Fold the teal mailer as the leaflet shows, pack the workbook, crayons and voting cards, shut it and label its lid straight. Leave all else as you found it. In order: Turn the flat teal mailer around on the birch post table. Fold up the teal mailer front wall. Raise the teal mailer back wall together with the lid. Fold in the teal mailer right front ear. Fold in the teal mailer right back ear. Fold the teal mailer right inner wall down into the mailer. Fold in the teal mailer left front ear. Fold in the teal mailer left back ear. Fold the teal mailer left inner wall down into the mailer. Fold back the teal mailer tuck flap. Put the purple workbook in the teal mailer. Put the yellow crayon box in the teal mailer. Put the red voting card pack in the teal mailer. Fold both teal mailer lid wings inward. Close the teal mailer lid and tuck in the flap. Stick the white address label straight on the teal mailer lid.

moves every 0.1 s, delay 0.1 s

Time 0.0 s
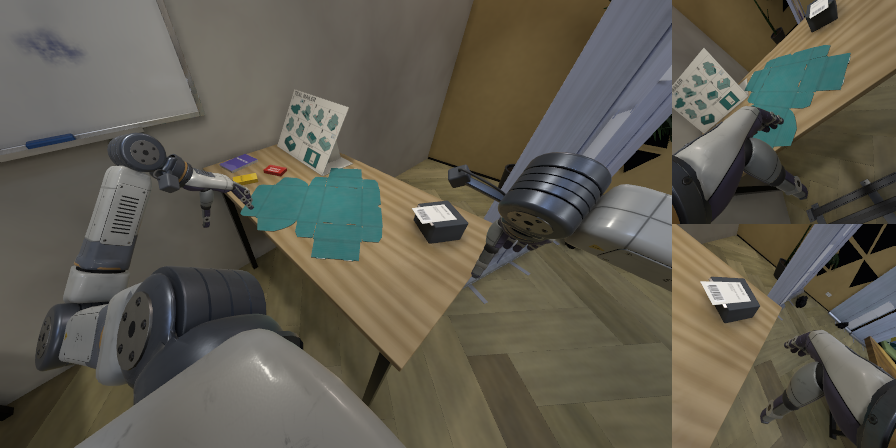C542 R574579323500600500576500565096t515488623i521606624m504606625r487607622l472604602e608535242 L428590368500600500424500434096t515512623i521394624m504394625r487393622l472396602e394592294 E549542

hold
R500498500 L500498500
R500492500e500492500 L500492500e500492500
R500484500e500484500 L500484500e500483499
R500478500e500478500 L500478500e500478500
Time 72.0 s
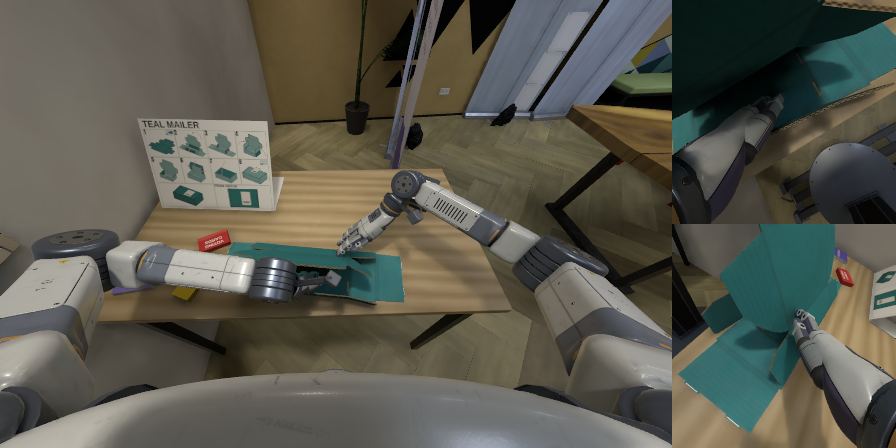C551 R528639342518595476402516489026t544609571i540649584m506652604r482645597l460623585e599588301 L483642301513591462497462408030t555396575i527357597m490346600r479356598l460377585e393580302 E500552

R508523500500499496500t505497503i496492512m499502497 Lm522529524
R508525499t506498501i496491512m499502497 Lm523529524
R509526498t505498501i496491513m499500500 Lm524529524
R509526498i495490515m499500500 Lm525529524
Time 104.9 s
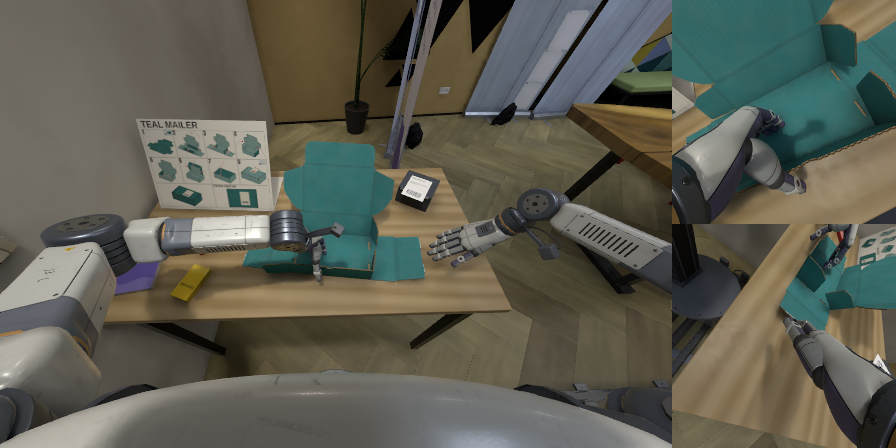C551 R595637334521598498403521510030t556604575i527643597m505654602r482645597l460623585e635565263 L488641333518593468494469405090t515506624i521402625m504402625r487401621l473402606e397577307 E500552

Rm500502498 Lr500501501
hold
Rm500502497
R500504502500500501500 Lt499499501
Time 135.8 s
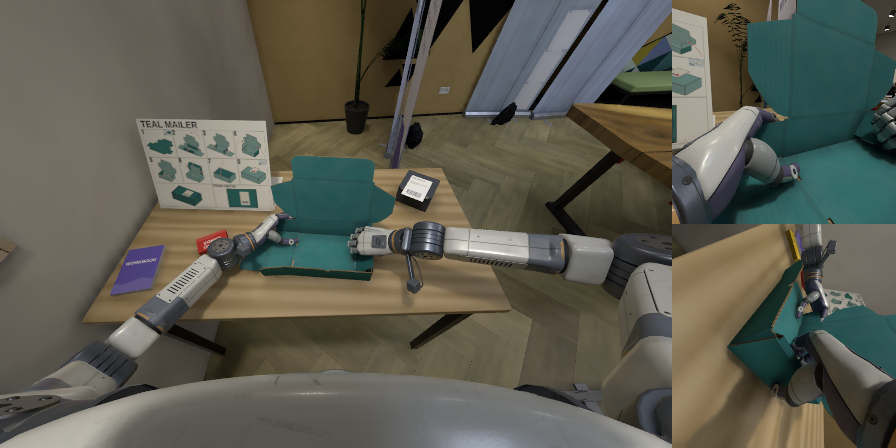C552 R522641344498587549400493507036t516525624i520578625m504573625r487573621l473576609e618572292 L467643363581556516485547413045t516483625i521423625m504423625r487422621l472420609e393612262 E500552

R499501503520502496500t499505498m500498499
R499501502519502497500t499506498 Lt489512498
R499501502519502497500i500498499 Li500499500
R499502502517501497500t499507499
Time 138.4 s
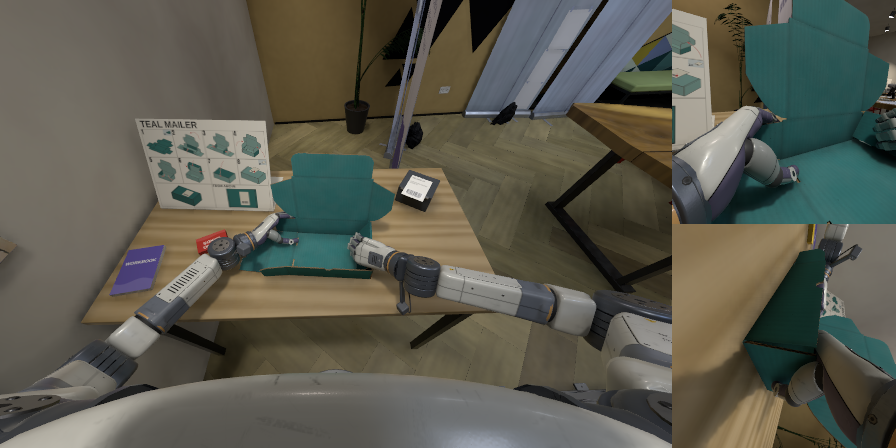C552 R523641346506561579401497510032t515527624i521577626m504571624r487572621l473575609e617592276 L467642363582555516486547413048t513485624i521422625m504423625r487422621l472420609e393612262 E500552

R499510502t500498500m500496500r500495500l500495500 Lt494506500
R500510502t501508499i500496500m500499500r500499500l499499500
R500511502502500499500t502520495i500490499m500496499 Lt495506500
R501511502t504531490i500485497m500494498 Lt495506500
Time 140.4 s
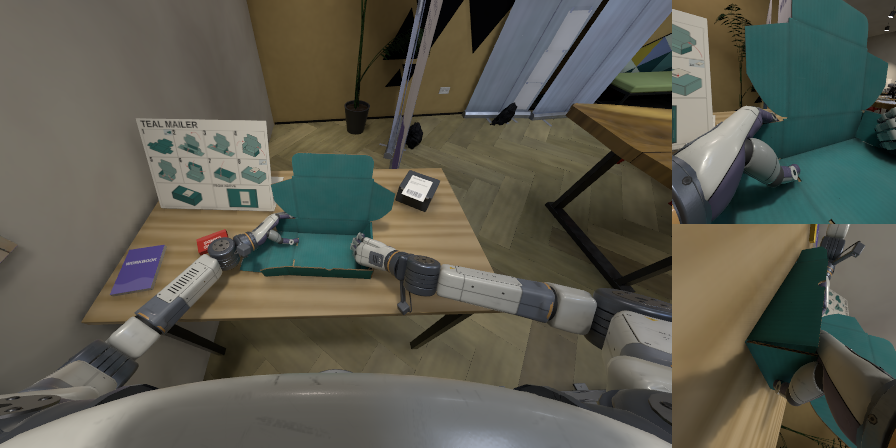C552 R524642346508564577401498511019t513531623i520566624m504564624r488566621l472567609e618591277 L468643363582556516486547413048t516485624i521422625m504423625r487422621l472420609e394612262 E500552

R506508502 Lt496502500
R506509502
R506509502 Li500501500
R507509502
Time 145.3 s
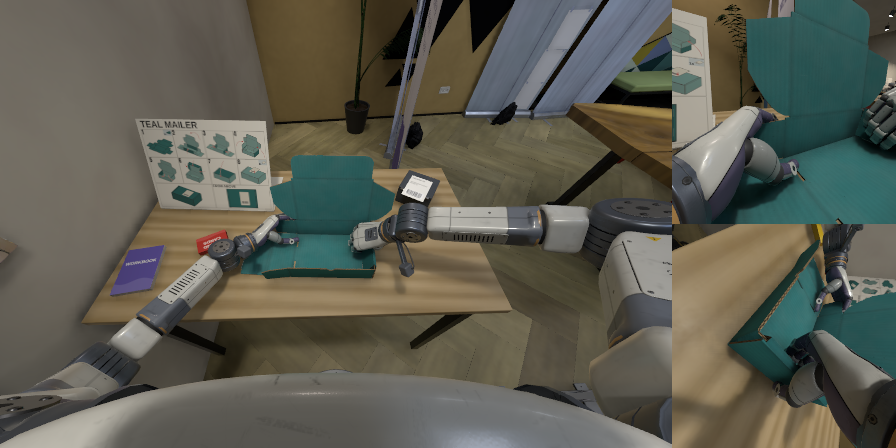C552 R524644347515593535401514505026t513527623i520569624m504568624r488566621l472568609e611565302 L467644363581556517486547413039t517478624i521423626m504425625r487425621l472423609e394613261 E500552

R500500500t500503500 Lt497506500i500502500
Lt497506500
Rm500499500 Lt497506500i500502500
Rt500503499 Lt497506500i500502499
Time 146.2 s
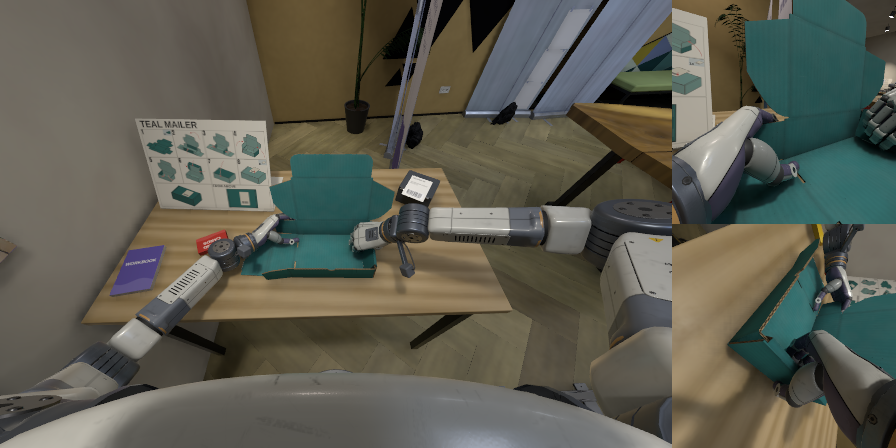C552 R524644347515591538401514505025t513528623i520569624m504567624r488566621l472568609e612565301 L468643363582555517486547413040t516480624i521426625m504425625r487425621l472423609e394613261 E500552

R500502497519497501500i500498500
R500502498520498501500 Lt496506501
R500502499520498500500t500503499i500497500 Li500500501
R500504499515498500500
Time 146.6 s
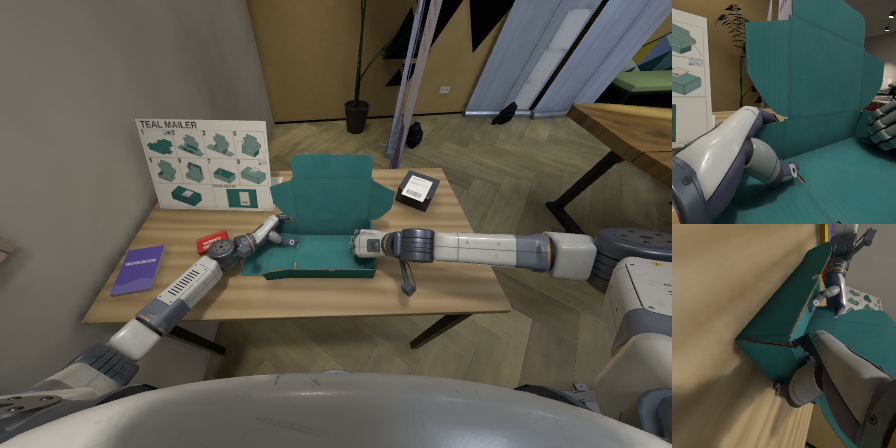C552 R524644347512578561401511505024t513529623i520569624m504566624r488566621l472568609e615574293 L467643363581556517486547413041t515481624i522426625m504425625r487425621l472423609e393613261 E500552

R500508499508499500500t500503499 Lt496506500
R500510500t500503499 Li499500500
R499511501 Lt496506500
R500513501t501503499 Li500500499
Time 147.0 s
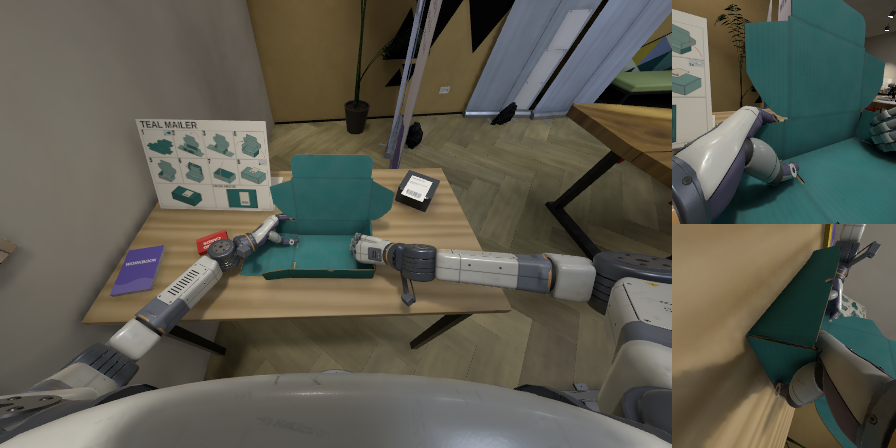C552 R524644347510569571401509505022t512530622i520568624m504566624r488566621l472568609e617580289 L467643363581556517486547413041t515481625i521425626m504425625r487425621l472423609e393613261 E500552

R500514501
R500515501t502504499i499499499
R501516501 Lt498507500
hold
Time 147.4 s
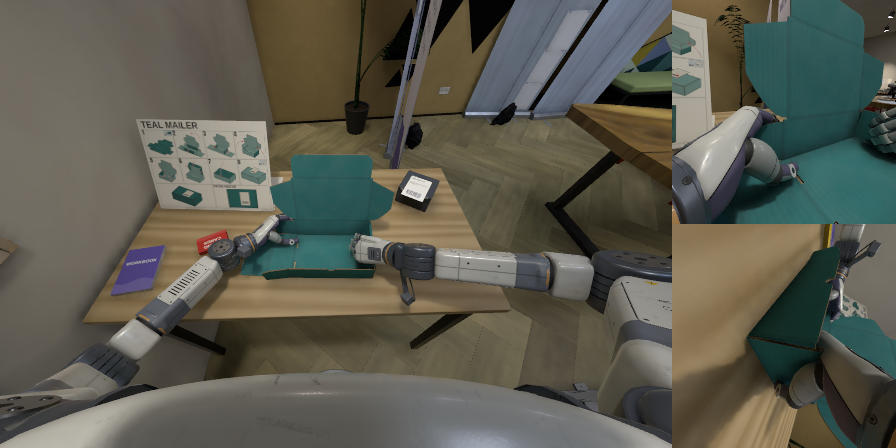C551 R524645348509571570400509504023t512529622i520567624m504566624r488566621l472568609e616580290 L467643363581556517486547413041t514481625i521425625m504425625r487425621l472423609e394613262 E500552

Rt503499501i501502501m500501501r500499501l500498500
Rt503502501i501501501m500500501
Rt503507500i501498501m500499500l500499500
R501515502t502507499
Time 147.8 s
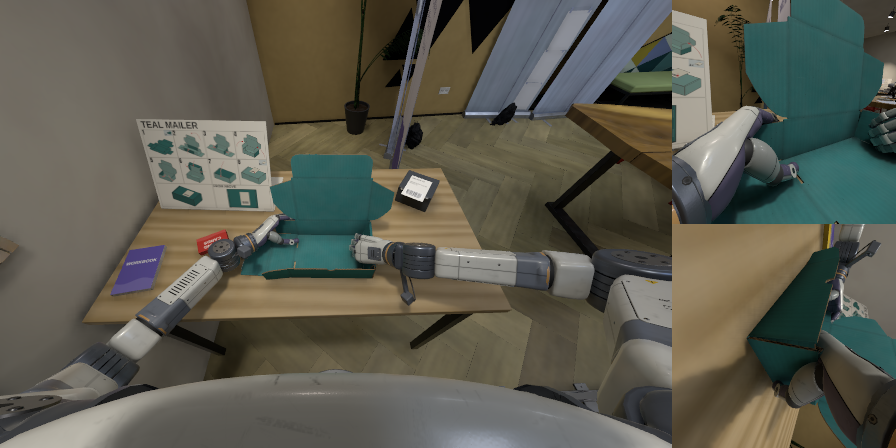C551 R524645348509572569400509504024t514528623i520567624m504567625r488565622l472567609e616579290 L467643363581556517486547413041t514481624i521425625m504425625r487425621l472423609e394613262 E500552

R501513502504500499500t502513497i501496500m500497499 L500504500
R501508502504499500500t503523492i501491497m500495498
R502504502505499504500t503525491i501490497 L499505499t498507500
R501500502506499509500t503523492i500492498 L500505497
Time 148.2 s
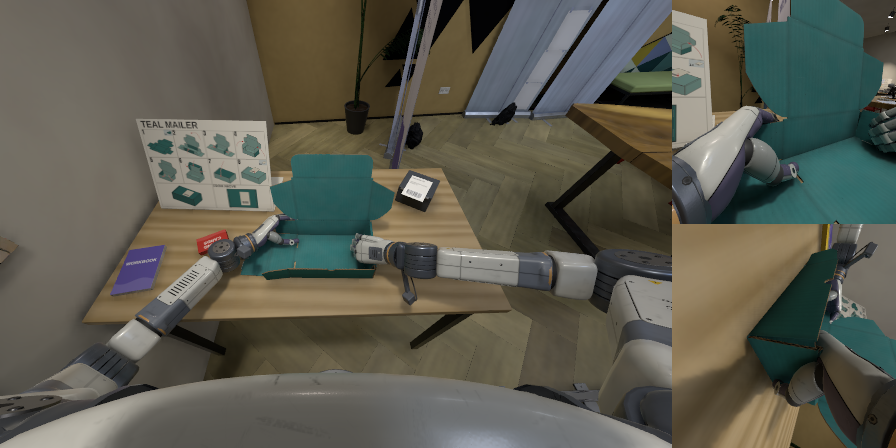C552 R524645347506571570400506503017t515531623i521562623m504562623r488565622l472567609e618579288 L468643362581556517486547413042t516482624i521425625m504425625r487425621l472423609e394613261 E500552

R501498501506499513500t502520493i500496499 L500505496t497506500i500501501
R501497501506499515500t501517494i500499500m500501501 L501505497
R501499500505498513500t499513495i500502500m500502501 L501505498t495505500
R500503500t498510497i500504501m500503501 L501505498
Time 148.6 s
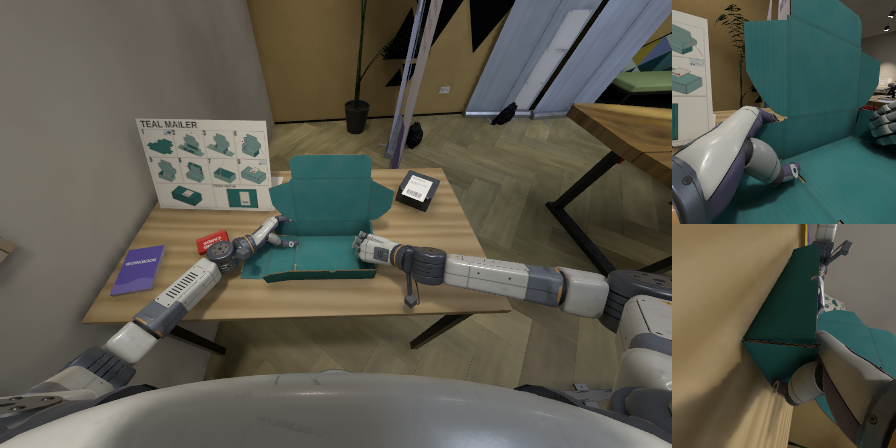C552 R524643347496569572401489505018t517529624i521563624m504563623r488565622l472567609e621584280 L467643361581556517486547413042t517482624i521425626m504425625r487425621l472423609e393613260 E500552

R499507501t497507498i500504501m500503501 Lt494505500
R498510501
R498513501t498511497i500499500 Lt494505500i499501499
R498514501t501515496i500495499m500499500 Lt494505500
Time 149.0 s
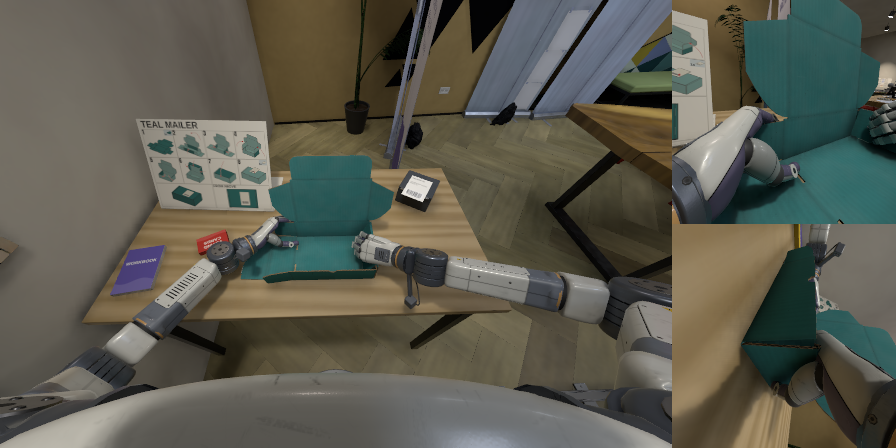C551 R524644347494569572401487504025t515526624i521567625m504565624r488565622l472567609e620585280 L467644361581556517486547413042t516482624i521425626m504425625r487425621l472423609e393613260 E500552

R499514502t502520494i500493498m500497499
Rt503522493i500493498 L501506501499501500500t494505500
R499513502
Ri500497499 Li501501500
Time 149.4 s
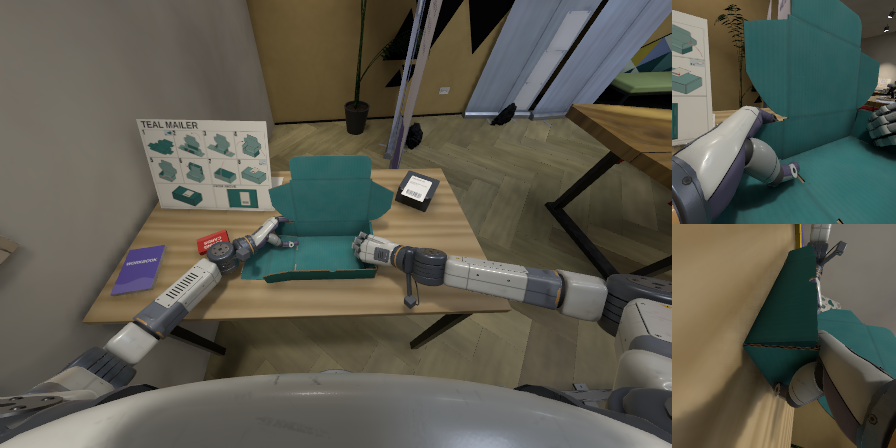C551 R524644348495570571401489505020t513528623i521562623m504563624r488565622l472567609e620584281 L467644361582555516485547413041t516481624i520425625m504425625r487425621l472423609e393613260 E500552

Rt504519494 Lt493505500
Ri500499500
R498511503506496502500t505525491i500495498m501498499
R500510503506494500500t505526491i500494498 Li500500501
R501509503506494498500t505530490i500491498m500495499r500497500l500497500
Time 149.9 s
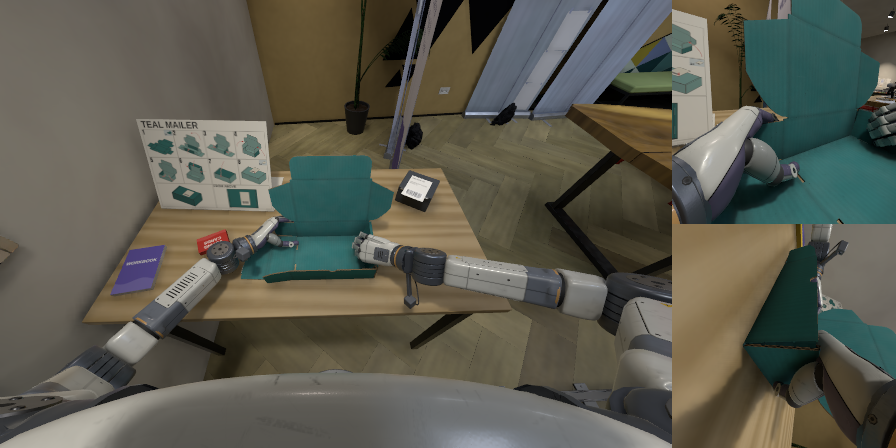C551 R524644348496570571401489504019t513528623i521562623m504562623r488565622l472567609e620584282 L467644361582556516485547413041t516481624i521426625m504425625r487425621l472423609e393613260 E500552

R502508503506495497500 Lt492505500
R503508503506496497500l500497500
R503508503505496498500
R504508503505497499500t504527489i499493497
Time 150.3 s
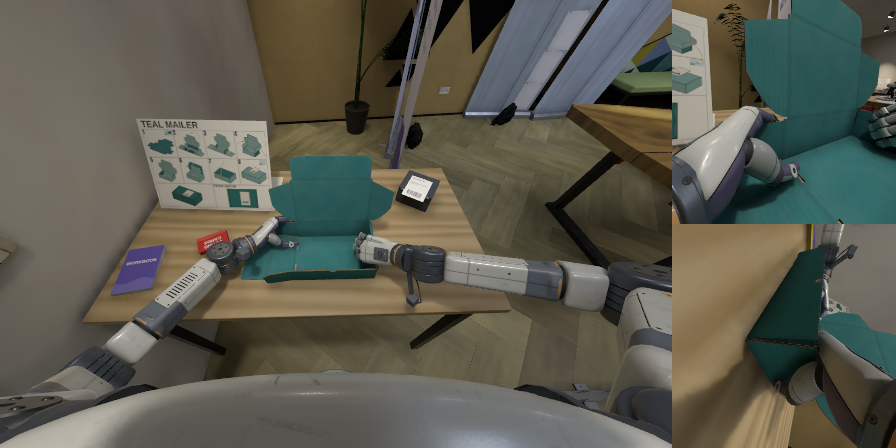C551 R525644347499570572400497502013t514531623i521560624m504559623r488562622l472564609e620580285 L468643361582555516485547413042t516482625i521425626m504425625r487425621l472423609e393613260 E500552

R504509503505497499500 Li499501499
Lt491504499
R503509503504497501500
R503510503 Li500501500
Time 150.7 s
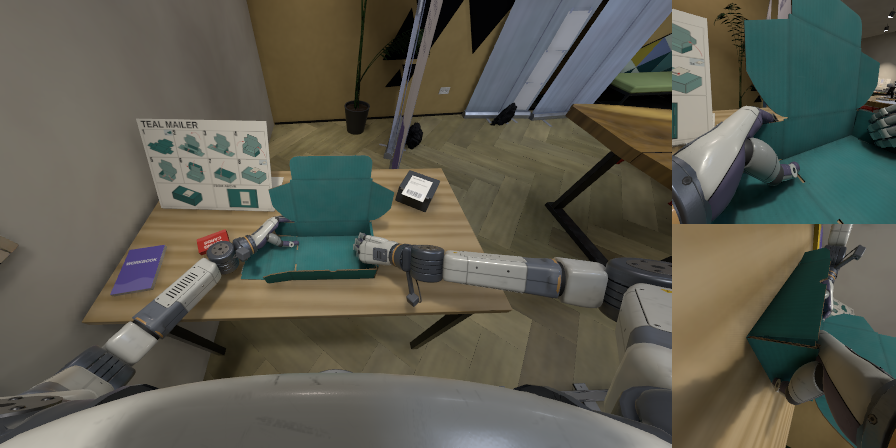C551 R525644347502569572400502501013t515532623i521561623m504560623r488562622l472564609e620579286 L468643361582555516485546413041t516481625i521425625m504425625r487425621l472423609e393613260 E500552

R503512503
R503513503
R504514503 Lt491504500
hold
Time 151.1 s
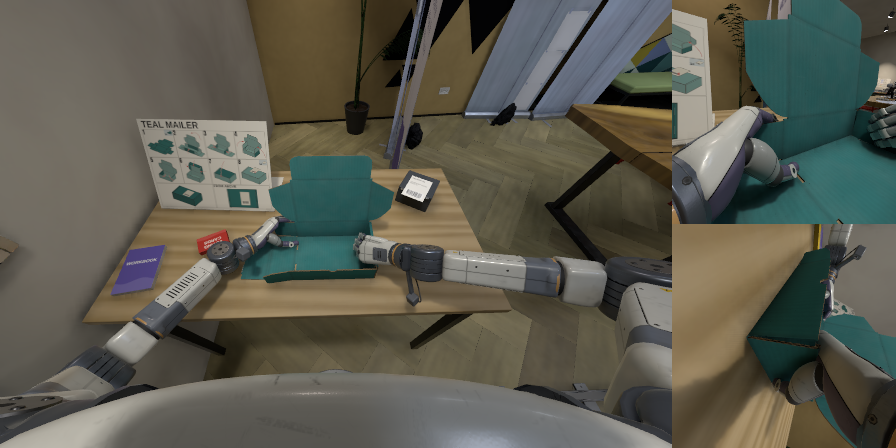C551 R525644348502570572400502501013t515532623i521561623m504560623r488562622l472564609e620579286 L468643361582555516486547413041t515481624i521426625m504425625r487425621l472423609e393613260 E500552

Li501500500
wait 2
R503508502 Lt491505499
R502503501504497502500
R501502502498498502500
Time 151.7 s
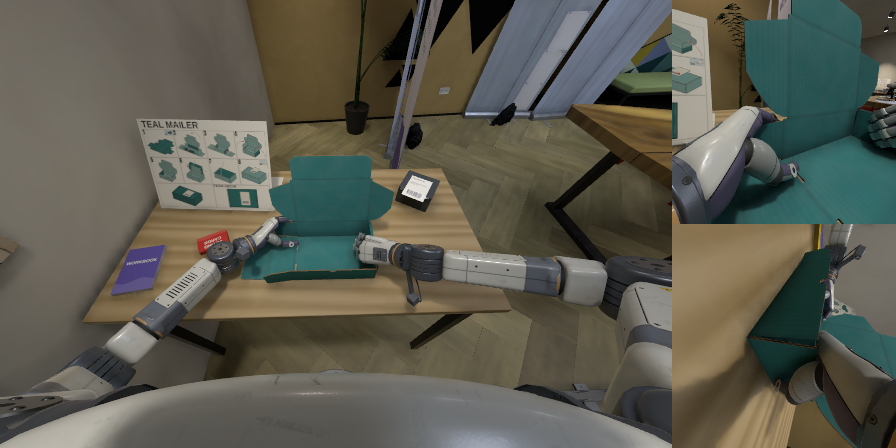C551 R525644347502570571400502501013t515533623i521561623m504560623r488562622l473564609e620579286 L468643361582555516485546413041t515481624i522425625m504425625r487425621l472423609e393613260 E500552

R500501502491498501500t503528489i500488497m501494499r500497500l500497500
R500500501486498500500e495469523 Lt490504500i499500500
R498499501484498500500m500494498r500496500l500497500
R497499502484499499500t503524490i499490497m500493498r500496500l500497500 L501506500
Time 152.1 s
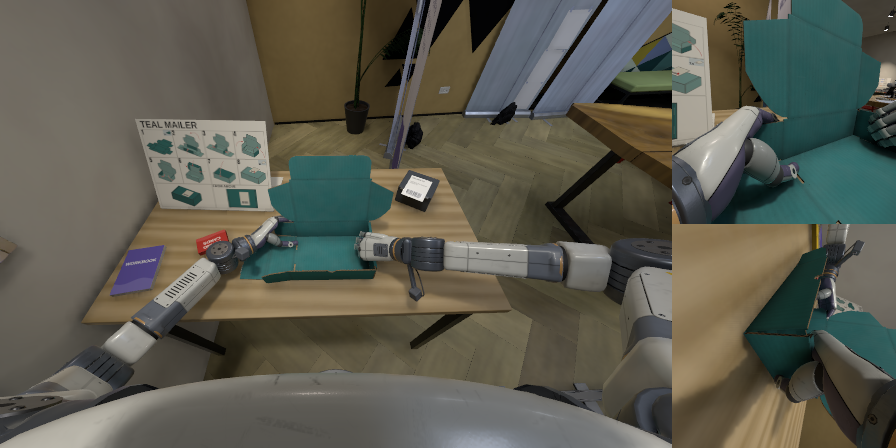C552 R526644347502580559400503500004t515538622i521557623m505558623r488559622l473561609e617567294 L467643361582556516485546412042t515482624i521425625m504425625r487425621l472423609e392612260 E500552

R497499502483500498500
R497500502482500498500l500498500
R498500502482500498500t504525489i500490496r500496498e474455529 Lt491504499
R499500502484501498500m500495498
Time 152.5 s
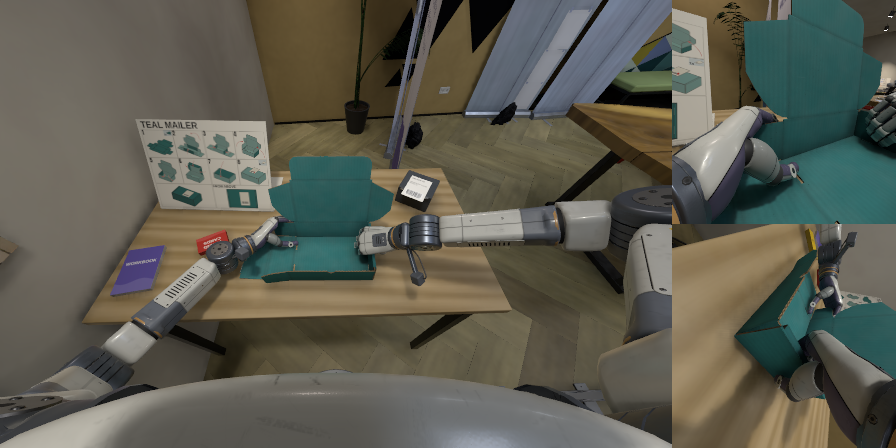C552 R525644346504591541400504499004t515537623i520557624m504556623r488557622l473558609e612555303 L467643361582556515485546412041t514481625i521425625m504425625r487425621l472423609e392613260 E500552

R500500503485501498500e479477516 Li501500500e504504500
R500500504487501498500
R499500503489501499500 Lt492504500
R499500501492501499500
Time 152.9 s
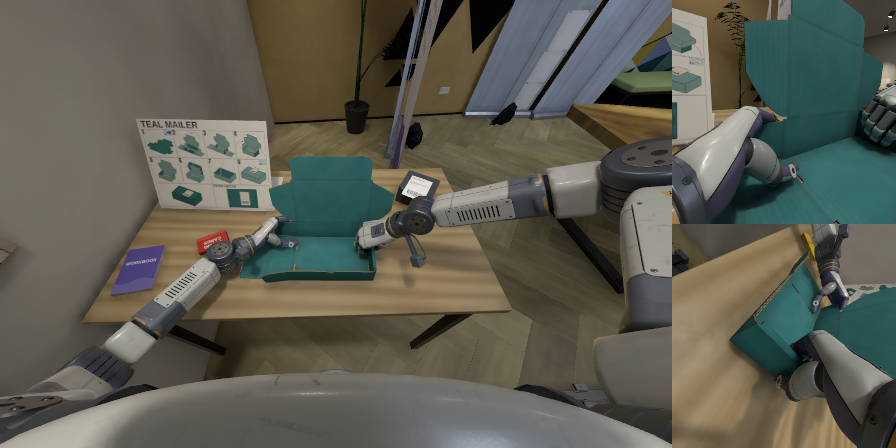C552 R526644346506597522400507498004t515538623i521557624m504556623r487556621l473558609e605545310 L467643361582556515485546412041t515481624i521425625m504425625r487425621l472423609e393612260 E500552

R500500501495501498500e500505500
R501501501498500498500 Li500501501
R501501501 Lt492505499
Li499501500
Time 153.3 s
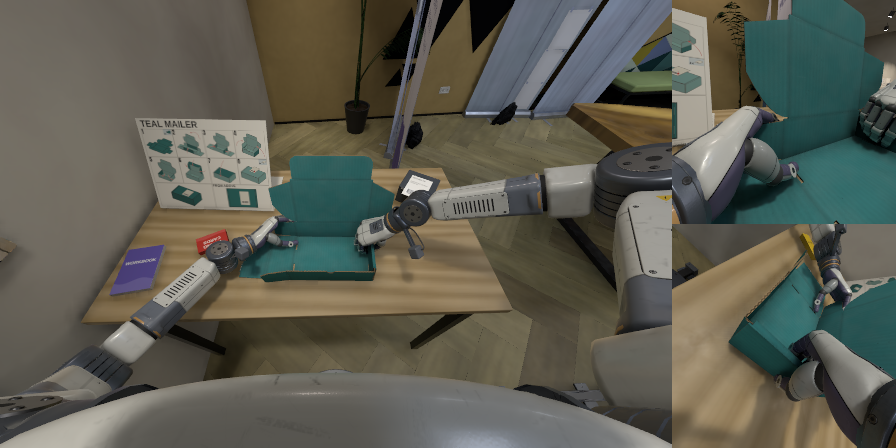C552 R526643346508599514400509498004t515538623i521557624m504557623r487556621l473558609e605547310 L467643360582556515485546412041t515481624i522425626m504425625r487425621l472423609e392612260 E500552

Rt502524489i499488495m501494498r500498500
Li499502499
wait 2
Lt493505500
Rt502523489i500489495r501498499
R500501501503501501500t502521491i500490496e504502497
R501501500507501501500t501519492m500494498e509505493 Li501500500
